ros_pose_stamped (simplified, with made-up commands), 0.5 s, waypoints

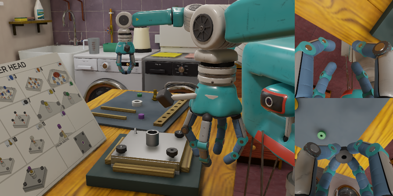R 420 -653 131, 1 1 -100, 66 -75 0, 18, tips 0 -15 122, 16 0 122, 0 16 122, -16 0 122. L 395 206 143, 0 0 -100, 74 -67 0, 38, tips 0 25 123, 26 0 123, 0 -26 123, -26 0 123. Base. Camera 606 666 383, -20 -94 -27, -98 21 -1
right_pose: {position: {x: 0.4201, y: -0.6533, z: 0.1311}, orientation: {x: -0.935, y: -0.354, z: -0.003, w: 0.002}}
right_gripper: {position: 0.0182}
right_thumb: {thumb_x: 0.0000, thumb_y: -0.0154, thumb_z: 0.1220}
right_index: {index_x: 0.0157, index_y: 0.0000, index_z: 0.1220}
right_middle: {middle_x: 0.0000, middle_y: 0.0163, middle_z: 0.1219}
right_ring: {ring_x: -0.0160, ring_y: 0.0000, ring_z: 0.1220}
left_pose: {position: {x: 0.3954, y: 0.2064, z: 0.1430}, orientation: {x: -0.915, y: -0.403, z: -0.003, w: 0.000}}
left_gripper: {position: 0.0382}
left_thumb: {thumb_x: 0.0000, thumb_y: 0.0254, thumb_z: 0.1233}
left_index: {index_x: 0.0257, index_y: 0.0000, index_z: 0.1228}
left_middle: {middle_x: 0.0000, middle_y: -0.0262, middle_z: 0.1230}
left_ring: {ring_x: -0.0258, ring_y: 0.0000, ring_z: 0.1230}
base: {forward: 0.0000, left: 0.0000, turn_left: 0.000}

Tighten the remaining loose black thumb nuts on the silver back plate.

right_pose: {position: {x: 0.4390, y: -0.4598, z: 0.1318}, orientation: {x: -0.815, y: -0.579, z: -0.003, w: -0.001}}
right_gripper: {position: 0.0035}
right_thumb: {thumb_x: 0.0000, thumb_y: 0.0002, thumb_z: 0.1135}
right_index: {index_x: -0.0068, index_y: 0.0000, index_z: 0.1085}
right_middle: {middle_x: 0.0000, middle_y: -0.0064, middle_z: 0.1083}
right_ring: {ring_x: 0.0066, ring_y: 0.0000, ring_z: 0.1084}
left_pose: {position: {x: 0.4024, y: 0.1602, z: 0.1416}, orientation: {x: -0.760, y: -0.650, z: -0.001, w: -0.002}}
left_gripper: {position: 0.0383}
left_index: {index_x: 0.0258, index_y: 0.0000, index_z: 0.1228}
left_middle: {middle_x: 0.0000, middle_y: -0.0263, middle_z: 0.1230}
left_ring: {ring_x: -0.0259, ring_y: 0.0000, ring_z: 0.1230}
